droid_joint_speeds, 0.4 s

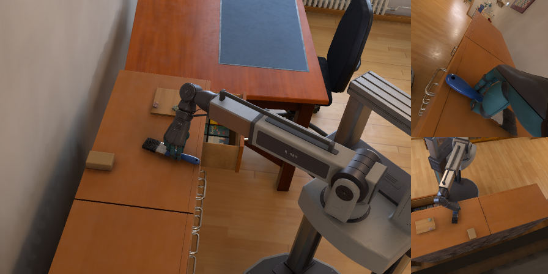R joints 76 87 153 37 -96 -103, 293 -549 16, 2 1 -100, 89 46 2, 23, tips 15 27 122, 24 65 123, 6 66 123, -9 31 78, -19 32 71. Torso joints 694. Camera 1129 422 1360, -50 -51 -70, -76 64 9

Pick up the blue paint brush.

[0.00, -0.01, -0.001, 0.00, 0.00, 0.00, 0.97, 0.002, 0.027, -0.008, -0.002, -0.020, -0.005, 0.000, -0.017, -0.006, 0.000, -0.003, -0.012, 0.006, -0.003, -0.017, 0.001]
